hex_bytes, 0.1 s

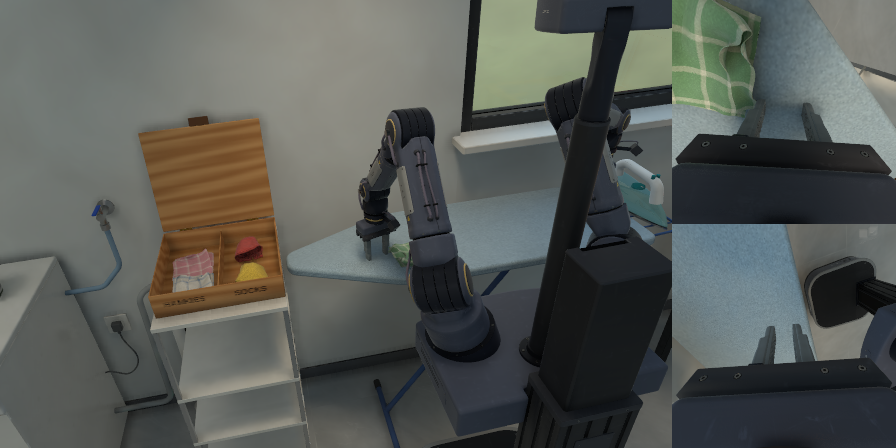R 669 703 1200, -9 100 -2, -5 -2 -100, 22. L 65 853 1182, 0 100 0, -89 0 -45, 48. Base. Camera 1745, -4 53 85, 100 7 0

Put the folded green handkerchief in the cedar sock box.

800800800800800800CD57F07CE7FC800800800905800800800
